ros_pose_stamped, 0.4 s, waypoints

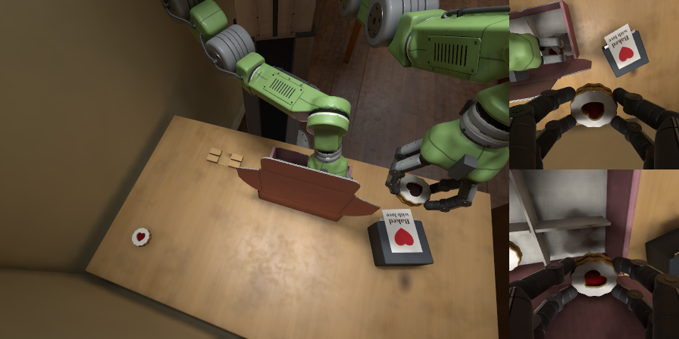R 470 95 911, 30 12 -95, 36 90 23, 41, tips 19 -28 146, 18 29 146, -18 29 146, -18 -28 147. L 552 190 1139, 12 -8 -99, 55 83 0, 41, tips 19 28 147, 18 -29 146, -18 -29 146, -18 28 146. Base. Camera 696 -75 1561, -44 -3 -90, 5 100 -6
right_pose: {position: {x: 0.4701, y: 0.0950, z: 0.9108}, orientation: {x: 0.200, y: 0.966, z: 0.092, w: 0.138}}
right_gripper: {position: 0.0406}
right_thumb: {thumb_x: 0.0187, thumb_y: -0.0281, thumb_z: 0.1463}
right_index: {index_x: 0.0184, index_y: 0.0285, index_z: 0.1461}
right_middle: {middle_x: -0.0184, middle_y: 0.0285, middle_z: 0.1463}
right_ring: {ring_x: -0.0184, ring_y: -0.0282, ring_z: 0.1466}
left_pose: {position: {x: 0.5520, y: 0.1899, z: 1.1394}, orientation: {x: 0.288, y: 0.955, z: -0.023, w: 0.069}}
left_gripper: {position: 0.0405}
left_thumb: {thumb_x: 0.0186, thumb_y: 0.0279, thumb_z: 0.1466}
left_index: {index_x: 0.0184, index_y: -0.0287, index_z: 0.1463}
left_middle: {middle_x: -0.0184, middle_y: -0.0287, middle_z: 0.1464}
left_ring: {ring_x: -0.0184, ring_y: 0.0281, ring_z: 0.1464}
base: {forward: 0.0000, left: 0.0000, turn_left: 0.000}

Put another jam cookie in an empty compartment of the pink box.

right_pose: {position: {x: 0.4699, y: 0.0942, z: 0.8831}, orientation: {x: 0.200, y: 0.966, z: 0.092, w: 0.138}}
right_gripper: {position: 0.0258}
right_thumb: {thumb_x: 0.0184, thumb_y: -0.0229, thumb_z: 0.1446}
right_index: {index_x: 0.0194, index_y: 0.0206, index_z: 0.1447}
right_middle: {middle_x: -0.0164, middle_y: 0.0215, middle_z: 0.1453}
right_ring: {ring_x: -0.0174, ring_y: -0.0210, ring_z: 0.1455}
left_pose: {position: {x: 0.5524, y: 0.1899, z: 1.1394}, orientation: {x: 0.288, y: 0.955, z: -0.023, w: 0.069}}
left_gripper: {position: 0.0258}
left_thumb: {thumb_x: 0.0185, thumb_y: 0.0223, thumb_z: 0.1455}
left_index: {index_x: 0.0184, index_y: -0.0222, index_z: 0.1447}
left_middle: {middle_x: -0.0184, middle_y: -0.0217, middle_z: 0.1449}
left_ring: {ring_x: -0.0184, ring_y: 0.0203, ring_z: 0.1443}
base: {forward: -0.0001, left: 0.0000, turn_left: 0.000}
